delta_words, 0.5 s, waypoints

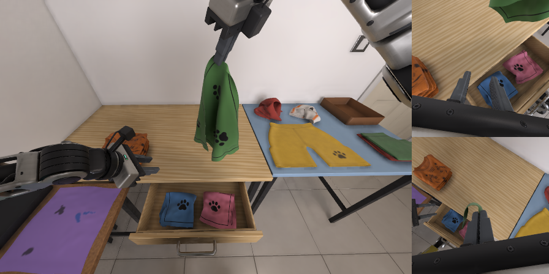R 33 73 350, -25 85 46, 69 -18 70, 2. L -174 358 265, 37 75 54, 65 21 -73, 36. Base. Head 0 42. Camera 1328, 0 67 74, 100 0 0

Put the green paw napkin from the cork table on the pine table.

R left 2 away 5 cw 11 close 2 L right 19 up 12 away 10 tipaway 5 ccw 1 tipright 7 B500500500 E500500
